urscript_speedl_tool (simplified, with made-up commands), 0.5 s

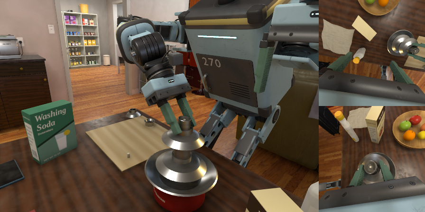R 63 204 407, 43 79 -45, -74 2 -67, 43. L 212 80 273, 0 100 0, -61 0 79, 110. Camera 407, 1 36 93, 100 -3 0

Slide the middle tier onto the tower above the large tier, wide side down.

right: speedl(in_tool([-0.040, 0.001, 0.051, 0.00, 0.00, 0.00]), a=5)
right: rq_move(184)
left: speedl(in_tool([0.000, 0.000, 0.000, 0.00, 0.00, 0.00]), a=5)
left: rq_move(0)
